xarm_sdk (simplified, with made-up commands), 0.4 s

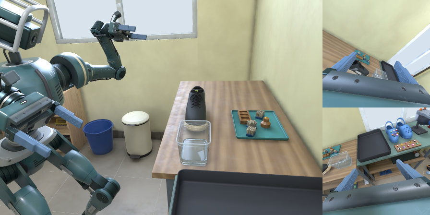R 485 -246 255, 83 15 -54, 18 -98 0, 110. L 339 381 386, 99 5 -10, 9 -90 42, 110. Base. Camera 893 -558 517, -41 81 -42, 91 42 -7
right.set_servo_cartesian([484.5, -245.9, 255.4, 179.8, -57.7, 10.4])
right.set_gripper_position(850)
left.set_servo_cartesian([338.7, 380.7, 386.0, 103.6, -64.2, 80.9])
left.set_gripper_position(850)
base.move(0.0, 0.0, 0.0)

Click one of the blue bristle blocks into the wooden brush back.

right.set_servo_cartesian([484.3, -245.3, 255.9, 179.7, -57.7, 10.5])
left.set_servo_cartesian([338.2, 381.2, 386.1, 103.5, -64.2, 81.0])
base.move(14.8, 65.8, -4.6)
